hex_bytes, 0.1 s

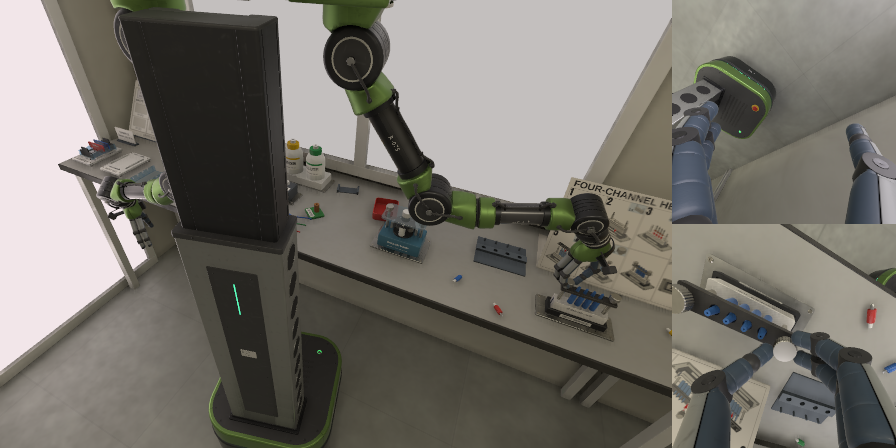R 652 689 646, 0 100 0, -99 0 -11, 18, tips 0 -19 145, 12 16 147, -12 16 146. L -684 898 1030, 23 97 -8, -30 15 94, 126, tips 0 75 145, 12 -74 147, -12 -74 147. Base. Camera 1663, 2 63 78, 100 -4 0

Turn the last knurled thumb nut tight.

7FD7F97FD7F880456AD0D8007F1803800814803800810802800800800800800800000800800800800800800800800800800800800
